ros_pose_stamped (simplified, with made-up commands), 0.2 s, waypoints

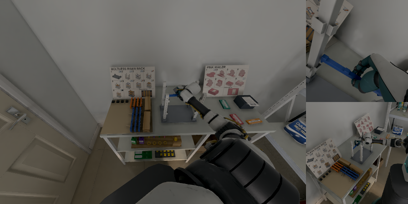R 493 -565 145, 21 -2 -98, 88 -44 20, 7, tips 15 35 124, 23 58 125, 6 58 125, -10 43 56, -22 42 51. Base. Camera 59 -50 712, 60 -37 -71, -53 -85 0
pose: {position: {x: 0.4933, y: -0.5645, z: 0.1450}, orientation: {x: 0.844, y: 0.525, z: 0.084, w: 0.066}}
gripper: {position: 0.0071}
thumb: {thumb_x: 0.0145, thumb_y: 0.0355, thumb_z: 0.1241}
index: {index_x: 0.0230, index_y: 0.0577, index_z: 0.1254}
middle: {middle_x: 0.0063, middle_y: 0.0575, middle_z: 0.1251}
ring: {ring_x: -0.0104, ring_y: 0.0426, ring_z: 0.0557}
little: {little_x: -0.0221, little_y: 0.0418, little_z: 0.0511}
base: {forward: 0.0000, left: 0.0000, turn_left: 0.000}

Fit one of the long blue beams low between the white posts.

pose: {position: {x: 0.4927, y: -0.5608, z: 0.1454}, orientation: {x: 0.842, y: 0.528, z: 0.084, w: 0.066}}
gripper: {position: 0.0000}
thumb: {thumb_x: 0.0155, thumb_y: 0.0507, thumb_z: 0.1191}
index: {index_x: 0.0217, index_y: 0.0495, index_z: 0.1224}
middle: {middle_x: 0.0058, middle_y: 0.0489, middle_z: 0.1211}
ring: {ring_x: -0.0102, ring_y: 0.0424, ring_z: 0.0556}
little: {little_x: -0.0214, little_y: 0.0410, little_z: 0.0509}
base: {forward: -0.0002, left: 0.0001, turn_left: 0.000}
